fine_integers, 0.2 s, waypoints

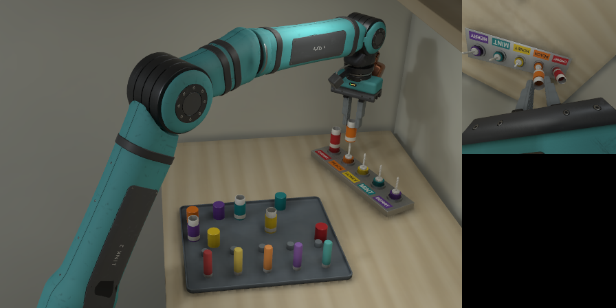R 623 658 137, 0 0 -100, -89 46 0, 21. Camera 486 -692 823, -10 86 -51, 99 12 0
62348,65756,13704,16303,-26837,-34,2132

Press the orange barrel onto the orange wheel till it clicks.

62461,65645,12234,16298,-26836,-35,1640
